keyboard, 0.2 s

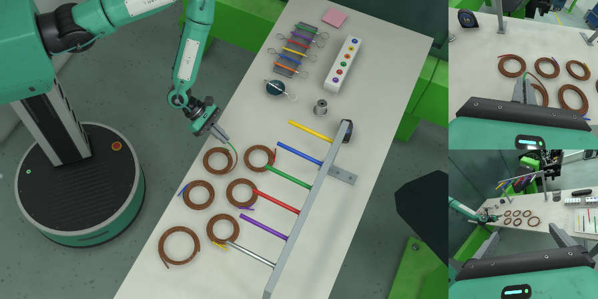R -570 1162 460, 90 44 8, 0 20 -98, 110. L -21 1509 811, 68 58 -45, -55 0 -83, 4. Camera 2454, -1 89 46, 100 1 0

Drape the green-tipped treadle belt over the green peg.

R> d1 L> d19 r35 s26 k2 q1 l5 x3
